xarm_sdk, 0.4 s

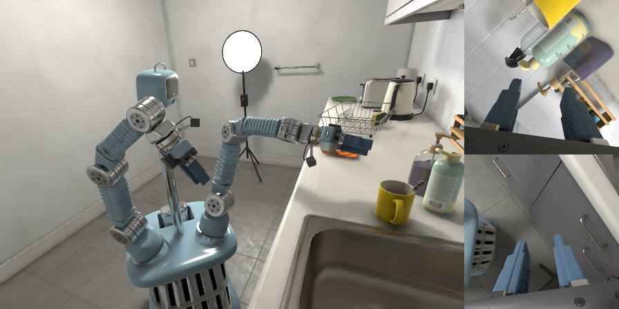R 408 63 1025, 16 47 -87, 90 28 32, 32. L 530 527 1064, 74 66 -15, -59 52 -62, 50. Camera 1012 -49 1350, -87 30 -39, 36 93 -7
right.set_servo_cartesian([407.7, 63.5, 1025.1, 159.5, -22.4, 115.2])
right.set_gripper_position(292)
left.set_servo_cartesian([530.3, 527.2, 1063.6, -103.6, 50.3, -59.0])
left.set_gripper_position(456)

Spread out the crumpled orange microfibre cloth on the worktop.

right.set_servo_cartesian([401.5, 170.0, 1015.7, 167.6, -41.4, 88.5])
left.set_servo_cartesian([457.7, 559.9, 1042.7, -111.7, 15.5, -52.6])
